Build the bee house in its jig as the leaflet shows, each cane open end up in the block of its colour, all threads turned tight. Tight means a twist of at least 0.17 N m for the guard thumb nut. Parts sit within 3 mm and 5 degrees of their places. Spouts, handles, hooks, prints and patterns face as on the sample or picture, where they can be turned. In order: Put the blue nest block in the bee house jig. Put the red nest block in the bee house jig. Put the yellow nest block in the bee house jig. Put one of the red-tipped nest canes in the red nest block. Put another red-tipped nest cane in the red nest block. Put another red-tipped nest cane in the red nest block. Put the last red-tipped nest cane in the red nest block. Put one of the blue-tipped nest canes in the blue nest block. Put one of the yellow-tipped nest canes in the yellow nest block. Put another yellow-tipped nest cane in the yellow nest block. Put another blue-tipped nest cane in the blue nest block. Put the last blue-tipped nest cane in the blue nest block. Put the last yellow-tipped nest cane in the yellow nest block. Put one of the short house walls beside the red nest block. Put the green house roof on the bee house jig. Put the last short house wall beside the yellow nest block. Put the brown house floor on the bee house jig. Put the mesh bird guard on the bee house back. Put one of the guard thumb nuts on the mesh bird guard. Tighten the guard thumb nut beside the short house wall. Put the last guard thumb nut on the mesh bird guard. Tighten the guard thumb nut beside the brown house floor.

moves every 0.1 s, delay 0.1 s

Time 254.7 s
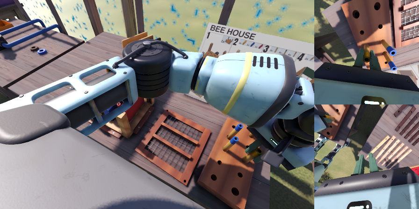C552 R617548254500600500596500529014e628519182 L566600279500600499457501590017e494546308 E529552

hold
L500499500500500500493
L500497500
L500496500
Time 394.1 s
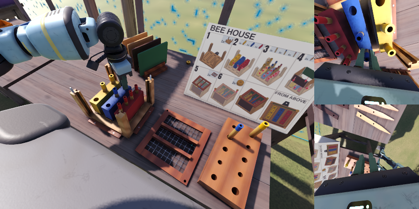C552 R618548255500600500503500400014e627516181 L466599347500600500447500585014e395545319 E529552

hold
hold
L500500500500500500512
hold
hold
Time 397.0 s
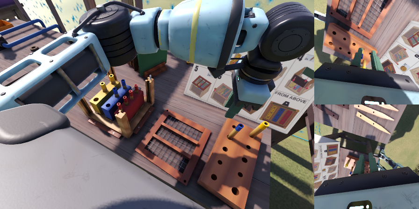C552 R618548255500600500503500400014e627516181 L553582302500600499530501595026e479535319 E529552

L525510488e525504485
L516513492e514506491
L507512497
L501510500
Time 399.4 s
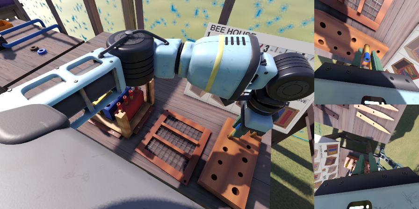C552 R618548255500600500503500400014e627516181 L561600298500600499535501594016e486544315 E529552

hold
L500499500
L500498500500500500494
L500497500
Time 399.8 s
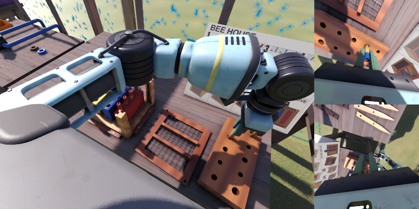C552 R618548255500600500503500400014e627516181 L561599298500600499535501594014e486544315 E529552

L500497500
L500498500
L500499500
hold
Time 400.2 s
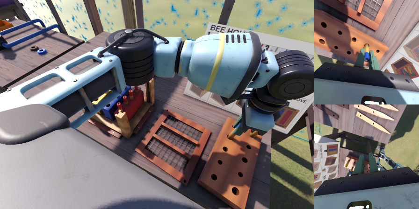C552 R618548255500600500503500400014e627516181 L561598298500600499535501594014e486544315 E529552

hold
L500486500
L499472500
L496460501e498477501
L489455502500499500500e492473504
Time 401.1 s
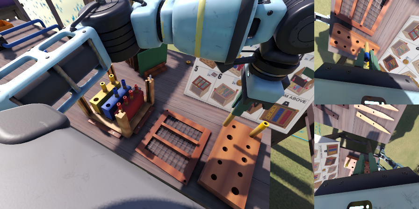C552 R618548255500600500503500400014e627516181 L546574302501600500530500595014e472531322 E529552

L449492512499494501500
L449494513500494501500e452497514
L449494513500495501500
L449494513499495500500
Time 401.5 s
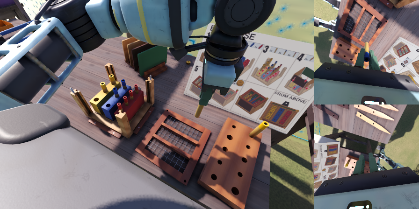C552 R618548255500600501503501400014e627516181 L526571307500600500522500597014e457531327 E529552

L449495512499494500500
L449494512500494500500
L449493513500495501500
L449494513499495501500e447500494
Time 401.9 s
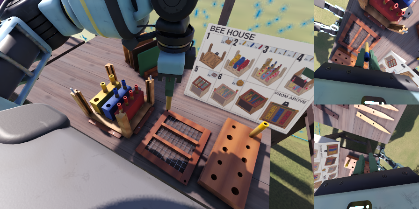C552 R618548255500600500503500400014e627516181 L501568313501600500513500599014e428532329 E529552

L449494513499495500500e447500490
L449494512500495500500e449501486
L449493512500495501500
L449493513500494501500
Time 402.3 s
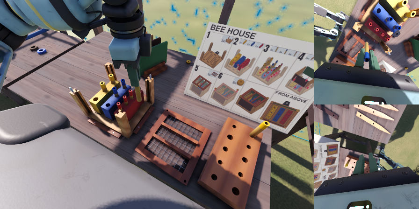C552 R618547255500600501503501400014e627516181 L479565318501600500506500600014e405532323 E529552

L449497513500493500500
L451501512500493500500
L459512510
L469523508500498501500
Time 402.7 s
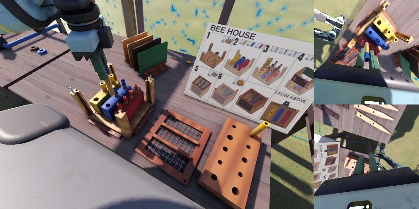C552 R618548255500600501503501400014e627516181 L460565323501600500497501600014e390534315 E529552

L484528504
L495526501
L500520500
L501513500
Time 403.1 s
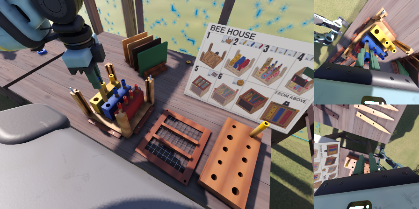C552 R618548255500600500503500400014e627516181 L454577324500600499496501600014e381539308 E529552

L501507500
L500503501
hold
hold
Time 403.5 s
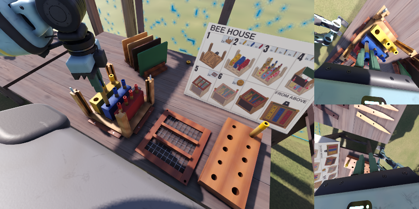C552 R618548255500600500503500400014e627516181 L454579324500600499496501600014e381540308 E529552

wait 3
L499501500
L499503500501501500500
L499505500
L499506500
L500506500
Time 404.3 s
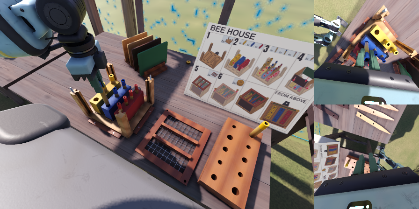C552 R618548255500600500503500400014e627516181 L454580324500600500497500600014e380540308 E529552

L500507500
L500510500
L500514500
L500521500e498501498
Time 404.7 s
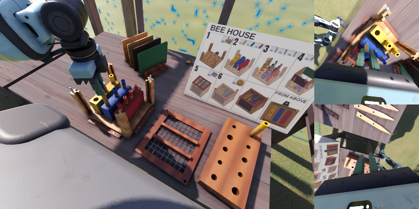C552 R618548255500600500503500400014e627516181 L454584324500600500497500600014e380541307 E529552

L500526500
L500526501
L500523500
L500515500
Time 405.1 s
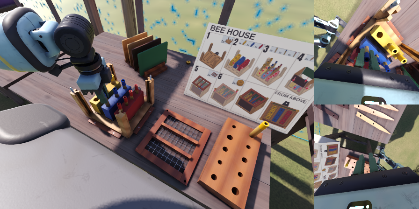C552 R618548255500600500503500400014e627516181 L454594324500600500497500600014e379543307 E529552

L500509500
hold
L500502500
hold
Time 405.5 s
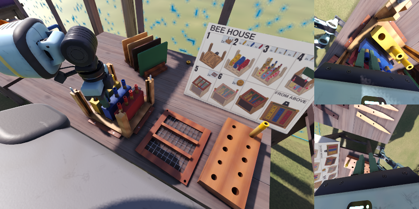C552 R618548255500600500503500400014e627516181 L454598324501600500497500600014e379544306 E529552

L500501500
hold
hold
L500500500500500500515
hold
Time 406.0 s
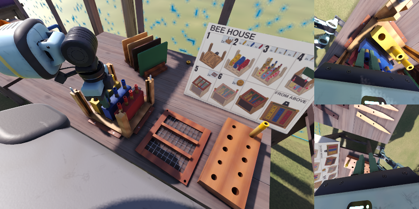C552 R618548255500600500503500400014e627516181 L454599324501600500497500600014e379544306 E529552

hold
hold
L500498500
L500486500
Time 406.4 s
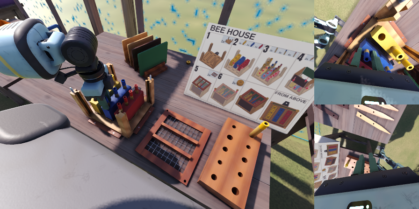C552 R618548255500600500503500400014e627516181 L454599324501600500497500600029e379544307 E529552

L502473500
L511464498
L519462496500501500500
L522474496500507501500
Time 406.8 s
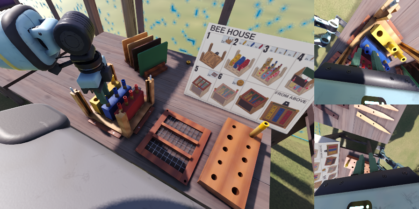C552 R618548255500600500503500400014e627516181 L457586324501600500497500600029e383541310 E529552

L520488496500514502500
L519495497501518502500e521495515
L519497497501518502500
L521498496501518501500
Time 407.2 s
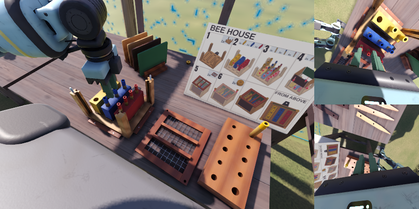C552 R618548254500600500503500400014e627516181 L466580322498600502518499598029e392539317 E529552

L524499496501518501500
L526500495502518502500
L528500495502518502500
L529501495501518501500
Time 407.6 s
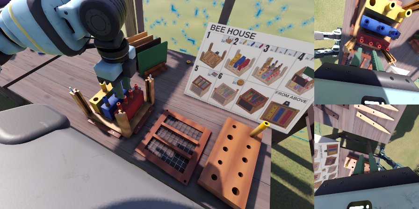C552 R618547254500600500503500400014e627516181 L476580320497600504544498590029e404539323 E529552

L530501495501518501500
L530501495501518502500
L529500495501518502500e533494508
L529500495502518501500
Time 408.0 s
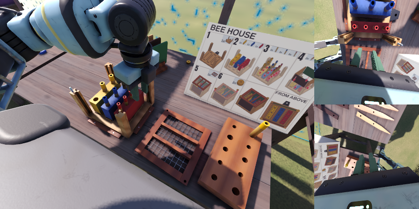C552 R618547254500600500503500400014e627516181 L487580318496600506564498576029e415539327 E529552

L529500495502518501500
L529501494501518502500e530491504
L529500495501518502500e529485502
L529500495501518501500
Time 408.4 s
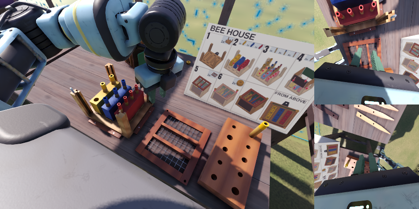C552 R618548255500600500503500400014e627516181 L500581316495599509583498556029e429536330 E529551

L529501495501518501500
R500500500 L529501495502518501500
L529500495502517501500
L530500495502518500500
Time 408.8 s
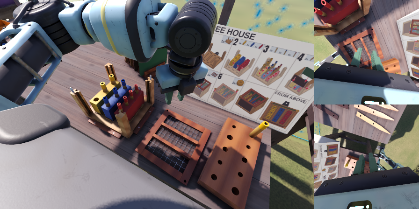C552 R618548255500600500503500400014e627516181 L515581314497599513596500528029e445534329 E529552

L528500495502517500500
L517500497501510499500
L506500499500503499500
hold
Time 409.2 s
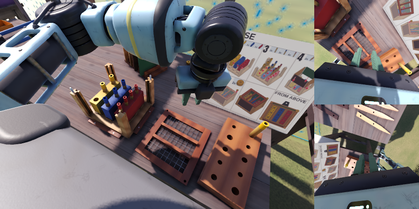C552 R618548255500600500503500400014e627516181 L524581312500599515600499509029e452534329 E529552

hold
L512500498501507500500
L525501496502515499500
L531501494502518499500e524497494
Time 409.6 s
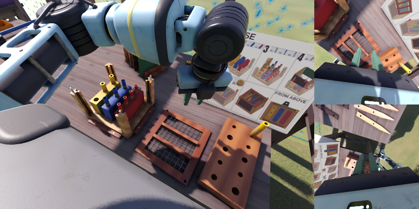C552 R618548255500600500503500400014e627516181 L528581312501599516600498501029e456534328 E529552

L530500494502518499500e524496493
L531499495502518499500e522498493
L530500495502518499500e521501493
L530501494502518499500e519501493
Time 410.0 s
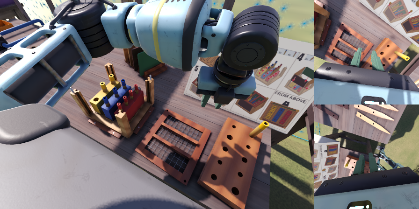C552 R618548255500600501503501400014e627516181 L539581310507598518597498478029e464533326 E529552

L530501494502518499500e519499492
L530500495502518498500
L530500495502518499500
L530500494502518499500
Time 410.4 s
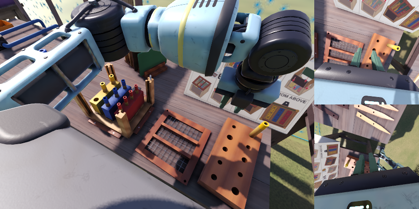C552 R618548255500600501503501400014e627516181 L553582307513598518588497452029e473533322 E529552

L530500494502518498500
L528501494502518498500
L525501494502518499500
L523501495502518499500
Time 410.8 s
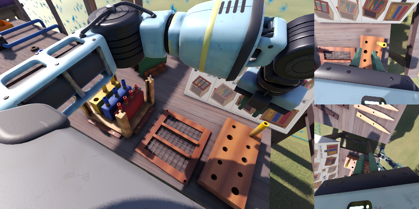C552 R618548255500600500503500400014e627516181 L567582304520597516569497427029e483534316 E529552

L521501496502518499500
L520501496502517499500
L520502495502515499500
L520505495501509499500
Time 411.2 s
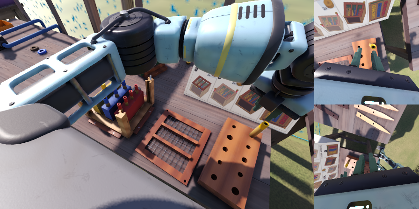C552 R618548255500600500503500400014e627516181 L576582302525596513547499412029e489536312 E529552

L520508496
L513510498
L504511499
L500508500
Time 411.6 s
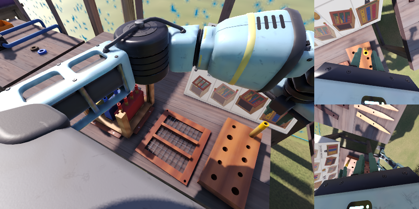C552 R618548255500600500503500400014e627516181 L583585301526596512543499409029e493538309 E529552

hold
hold
L500500500
hold
hold
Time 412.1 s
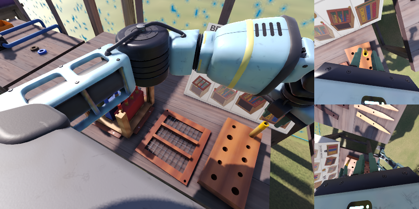C552 R618548255500600500503500400014e627516181 L583588301527596512543499410029e493539309 E529552

hold
L499507500500501500500
L499515500e498505502
L500520501e499507501
L500520500
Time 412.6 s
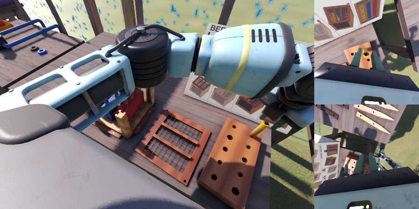C552 R618548254500600500503500400014e627516181 L583591301527596511542499409029e493540309 E529552

L500519500
L500516500
L500509500
L500503500
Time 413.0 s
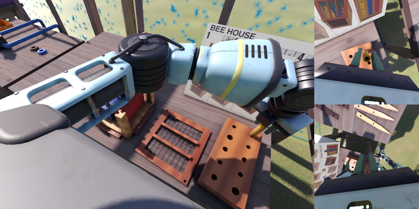C552 R618548255500600500503500400014e627516181 L582599301527596511542499409029e493544309 E529552

L500500500500500499500
hold
hold
L500500500500500500482
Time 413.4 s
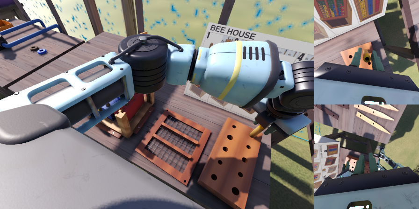C552 R618548255500600500503500400014e627516181 L582599301527595511542499409029e492544310 E529552

hold
hold
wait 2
L500499500500500500493
L500498500
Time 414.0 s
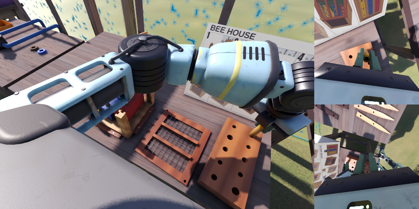C552 R618548255500600500503500400014e627516181 L582599301527595511542499409017e492544310 E529552

L500496500
L500496500
hold
hold
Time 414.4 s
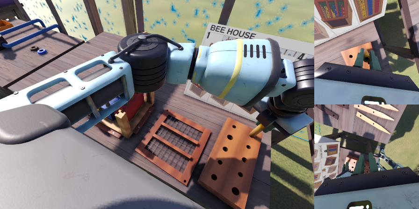C552 R618548255500600500503500400014e627516181 L582598301528595511542499409017e492544310 E529552

hold
L500486500
L500470500
L497457500
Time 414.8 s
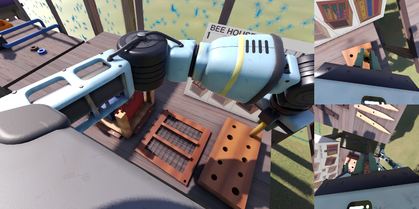C552 R618548255500600500503500400014e627516181 L582594301528595511542499409017e492543310 E529552

L492453501e495474503
L482463504500498500500e487476509
L473477507500494500500
L470487509499488500500
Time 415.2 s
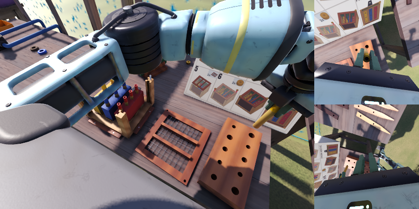C552 R618548255500600501503501400014e627516181 L575576303527595513546499411017e486532314 E529551

L470493509499484501500
L466495509500482501500
L460496510500481501500
L455496511500481500500
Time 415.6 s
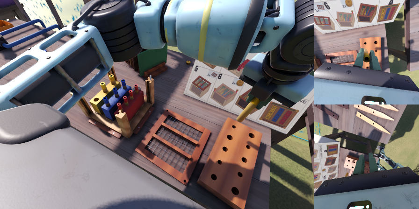C552 R618548255500600500503500400014e627516181 L562574306523596518564499423017e479530318 E529552

L453496511500481500500e464493515
L453496511500481501500
L453497511500481501500
L453496511499481501500
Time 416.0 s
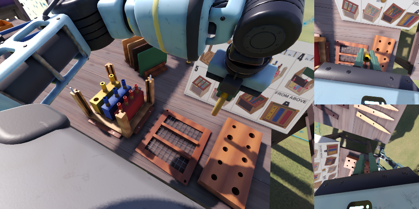C552 R618548255500600500503500400014e627516181 L542572311517596524583499445017e464528325 E529552

L453496511499482501500
L453497511500482500500e463496506
L452497511500481500500e462496503
L452496511499481501500e461497502
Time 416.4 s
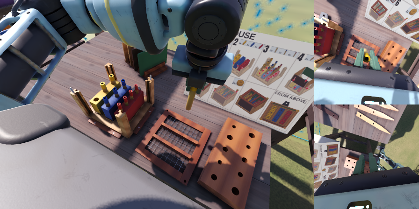C552 R618548255500600501503501400014e627516181 L519570316509596528596499474017e443527329 E529552

L453496511499481501500e461497500
L453496511500482501500e459489496
L453497510500482500500e457488493
L453496510500481500500
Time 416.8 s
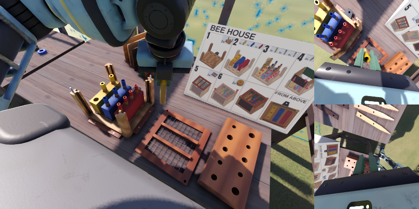C552 R618548255500600500503500400014e627516181 L498569321501596529600499502017e425523327 E529552

L452496510500481501500
L453496511500482501500
L453496510500482500500
L455496509500481500500
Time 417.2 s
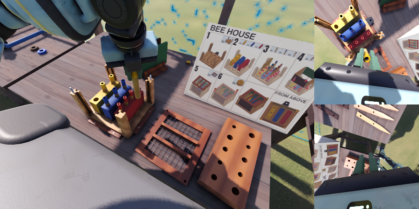C552 R618548255500600501503501400014e627516181 L480567325493596528597499526017e411524324 E529552

L460497508499481501500
L468498507499481501500e478498488
L473498506500482500500e480493487
L467497507501487500500e473499483
